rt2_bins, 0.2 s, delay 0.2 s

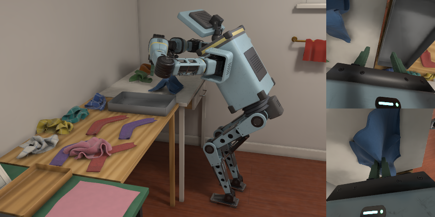R 470 65 892, -1 20 -98, -100 -4 0, 8. L 455 296 970, 16 4 -99, -16 99 1, 60. Base. Camera -512 2043 1489, 43 -83 -36, -89 -45 -2

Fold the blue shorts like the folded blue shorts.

0 129 125 142 128 128 128 242 128 128 128 128 128 128 115 128 128 128
